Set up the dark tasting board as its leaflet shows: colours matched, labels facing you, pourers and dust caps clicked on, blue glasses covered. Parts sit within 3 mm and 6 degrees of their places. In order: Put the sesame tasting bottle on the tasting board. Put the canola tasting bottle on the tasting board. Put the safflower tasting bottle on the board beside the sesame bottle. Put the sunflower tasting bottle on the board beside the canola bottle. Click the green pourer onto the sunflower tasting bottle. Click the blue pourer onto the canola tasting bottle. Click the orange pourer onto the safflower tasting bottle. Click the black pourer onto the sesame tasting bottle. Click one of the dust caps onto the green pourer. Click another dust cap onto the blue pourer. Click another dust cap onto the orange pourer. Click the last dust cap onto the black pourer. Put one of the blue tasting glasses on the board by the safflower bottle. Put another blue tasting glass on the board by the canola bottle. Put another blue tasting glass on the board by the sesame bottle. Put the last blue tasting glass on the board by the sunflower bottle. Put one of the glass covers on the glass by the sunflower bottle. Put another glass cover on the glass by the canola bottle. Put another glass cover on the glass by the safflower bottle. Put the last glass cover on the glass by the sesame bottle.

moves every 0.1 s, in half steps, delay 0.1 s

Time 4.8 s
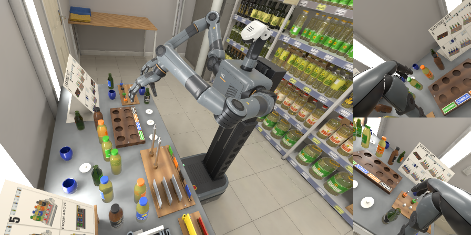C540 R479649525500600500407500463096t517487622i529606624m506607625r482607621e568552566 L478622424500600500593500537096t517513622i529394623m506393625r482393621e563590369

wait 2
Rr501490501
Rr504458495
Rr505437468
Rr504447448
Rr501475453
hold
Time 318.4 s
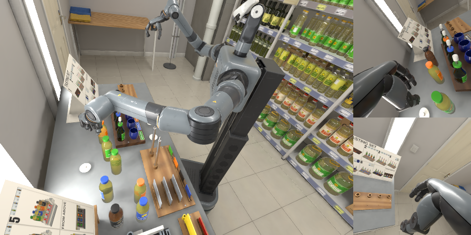C540 R474592567500600500403500523060t517509624i527585625m506585625r487540567e565602576 L431654381501600501581499441021t517472623i525434624m506434624r487460567e530583339

L470600465499474501500
L469600466499474501500
L472600469499474501500
L476596473500478503500
L482582479500484503500
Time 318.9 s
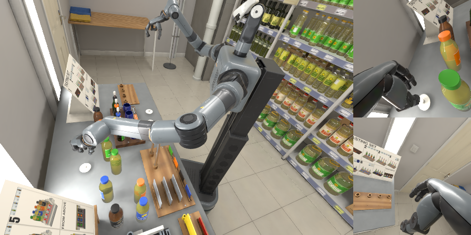C540 R474592566500600500403501523060t517509624i527585625m506585625r487540567e565602576 L423680372501600501593500462021t517472623i525434624m506434624r487460567e524597346

L490560487499492501500
L497534494499496501500
L500514500
L500502500500500500500
hold
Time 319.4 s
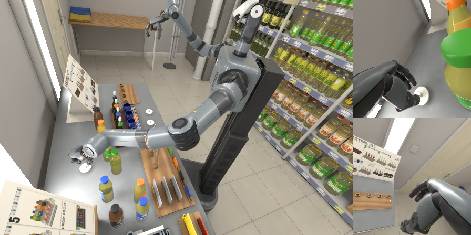C540 R474592566500600500403501523060t517509624i527585625m506585625r487540567e565602576 L421691369500600501595500468021t517472623i525434624m506434624r487460567e522602349

hold
hold
hold
L497504500
L494510500
L493518499
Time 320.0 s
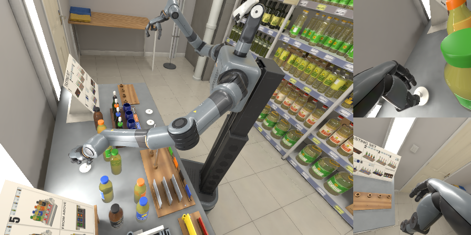C540 R474592566500600500403501523060t517509624i527585625m506585625r487540567e565602576 L420692369500600501595500468021t517472623i525434624m506434624r487460567e522603350

L496524499
L499526499
L499524499
L500518500499500501500
L500512500t500498500i500502500m500502500
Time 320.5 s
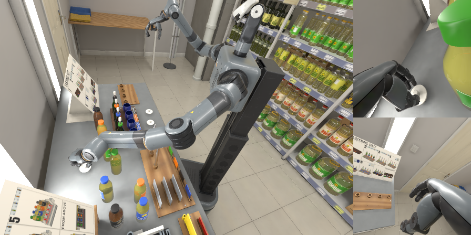C540 R474592566500600500403501523060t517509624i527585625m506585625r487540567e565602576 L420698369500600501595500468021t517472623i525434624m506434624r487460567e520607353

L500508500t500496500i500504500m500504500
L500506500m500504500
Lt500497500i500504500m500505500
Lt500497500i500504500m500505500
Lt500497500i500504500m500505500
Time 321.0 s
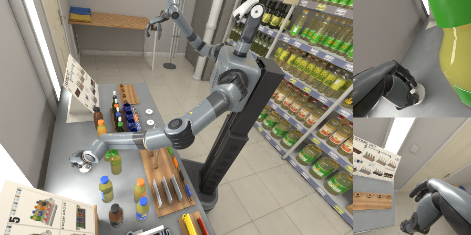C540 R474592567500600500403501523060t517509624i527585625m506585625r487540567e565602576 L420700369500600500595500468014t517469623i525438624m506438624r487460567e520608354

Lt500497500i500504500m500505500
Lt500496500i500505500m500505500
Lt500501500i500499500m500505500
Lt500498499i500501499m500501499r500500499
Lt501493497i500503498m500502498r500500498
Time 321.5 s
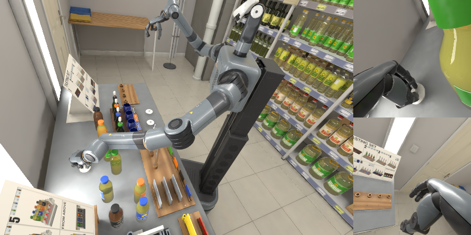C540 R474592567500600500403501523060t517509624i527585625m506585625r487540567e565602576 L419700369500600500595500468008t517467624i524442625m506445625r487460567e520608354

Lt501490497i500504499r500500497
Lt500493498r500500497
L500496500t500493499r500500497
L504486501i500504499m500503499r500500497e501484490
L510472501500498500500t501493498r500500497
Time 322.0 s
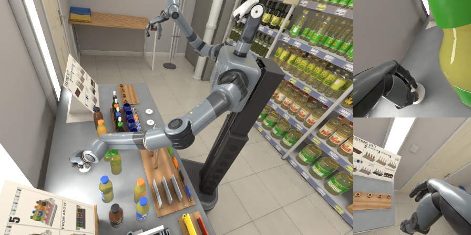C540 R474592567500600500403501523060t517509624i527585625m506585625r487540567e565602576 L420700369500600500595500468006t517465623i524442625m506444624r487460564e520608354

L523446503500496500500t501492497i500505498m500504498r500500497
L535424507500496500500r500500497
L542408511500494500500t501492498i500506498
L547404513501494499500t501490497m500505498r500499498
L547402513501494499500r500499498
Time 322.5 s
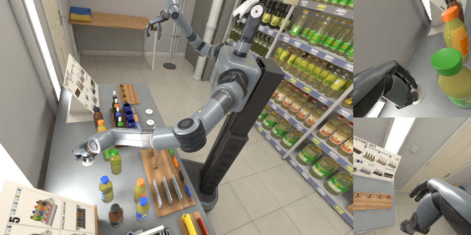C540 R474592566501600500403501523060t517509624i527585625m506585625r487540567e565602576 L426684370499600500596501471005t517465623i524442624m506444624r487460559e528596343

L545400514501494499500
L548406517500494497500r500499499
L552414521500492497500
L567436529501490499500
L578460541501488499500
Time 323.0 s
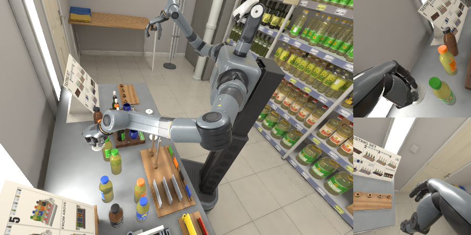C540 R474592566501600500403501523060t517509624i527585625m506585625r487540567e565602576 L439658374499600500598500478005t517465623i524442624m506444624r487458557e540580334

L581484555500486497500
L578502566500484497500
L568514579501482499500
L555520589501482499500e477536506
L541524595501484499500e459556513
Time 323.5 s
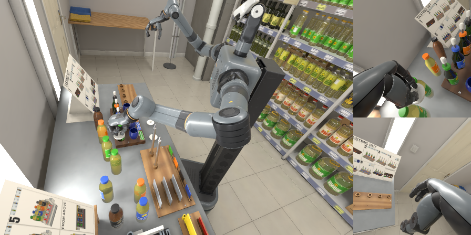C540 R474592566500600500403501523060t517509624i527585625m506585625r487540567e565602576 L460655393500600500600500494005t517465623i524442624m506444624r487458557e546577332

L530526597500484500500
L520534596499486499500
L514544590499488499500
L509558576500490500500
L504566561500492500500e463572545
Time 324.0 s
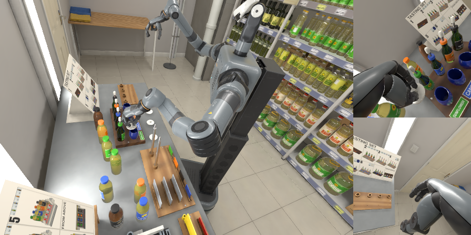C540 R474592566500600500403501523060t517509624i527585625m506585625r487540567e565602576 L467663416500600500600500506005t517465623i524442624m506444624r487458557e534595339

L504556541500494500500e475552537
L502536524501496501500e487530521
L503518511e496514510
hold
hold
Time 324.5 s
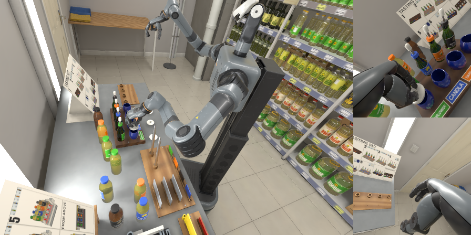C540 R474592567500600500403501523060t517509624i527585625m506585625r487540567e565602576 L467675426500600500599500511005t517465623i524442624m506444624r487458557e528608347

L500500500
hold
L503504500
L504508499
L504512499
L501514499
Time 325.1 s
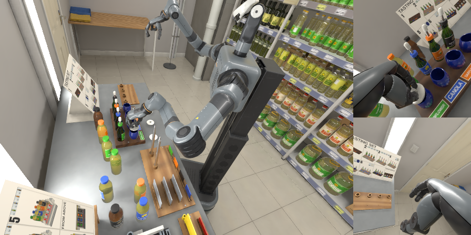C540 R474592567500600500403501523060t517509624i527585625m506585625r487540567e565602576 L468676426500600500599500511005t517465623i524442624m506444624r487458557e528608347

L500514500
L499514499
L499512499
L499510499
L499510499
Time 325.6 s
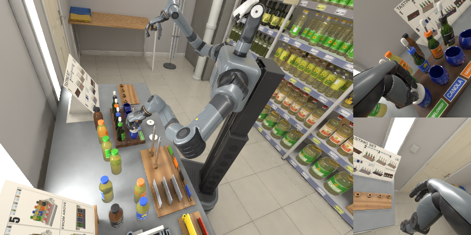C540 R474592567500600500403501523060t517509624i527585625m506585625r487540567e565602576 L468680426500600500599500511005t517465623i524442624m506444624r487458557e529610347

L499512499
L500508500
hold
hold
hold
Lt501495499i500503499m500502499
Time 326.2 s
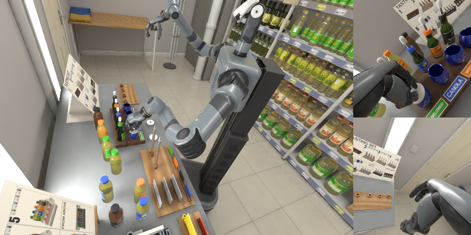C540 R474592566500600500403501523060t517509624i527585625m506585625r487540567e565602576 L468682426500600500599500511005t517465623i524443624m506444624r487458557e529611348

Lt500501500i500501500m500501500
Li500499500m500499500
Lt500501500i500498500m500498500
Lt500502500i500497500m500497500
Lt500503500i500497500m500497500
Lt500504500i500496500m500496500
Lt500502500m500495500r500501502
Lr500501505
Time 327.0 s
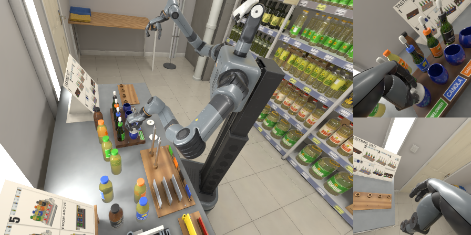C540 R474592567500600500403501523060t517509624i527585625m506585625r487540567e565602576 L468682426500600500599500511014t517470623i525438625m506440624r487458557e529611348

Li500499500r500501505
Li500499500m500499500r500501506
Lr500501505
hold
Lr500500502
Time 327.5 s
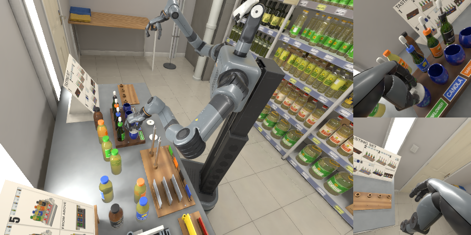C540 R474592567500600500403501523060t517509624i527585625m506585625r487540567e565602576 L468682426500600500599500511017t517470623i525436625m506436624r487460565e529611348

hold
R501504493500498500500t500506500i499495500m500494500 L500496500
R503512480500494500500t500511500i499489500m500489500 L500488500
R508526460500488500500t500512500i499488500m500488500 L500470497
R511540438500482500500t500511500i499488500m500488500 L499448493
R514550421500476500500t500510500i499495500m500495500 L496428487
